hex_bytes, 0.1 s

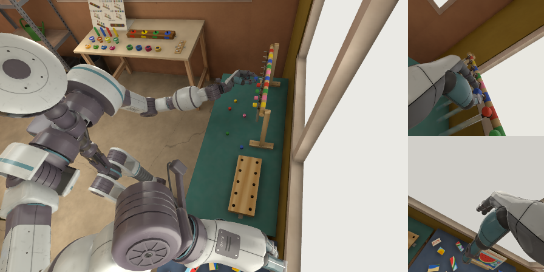R 6 509 49, 0 100 0, 97 0 -26, 119, tips 21 -14 152, 30 130 154, 6 130 155. L 176 924 976, 97 0 -24, -24 0 -97, 6, tips 22 -39 153, 24 -76 155, 9 -56 78. Base. Camera 1253, -11 83 54, 99 13 0

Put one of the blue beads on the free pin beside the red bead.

800800800800800800000800800800800800800800800800800800800800800800FFF800800800800800800800800800800800800
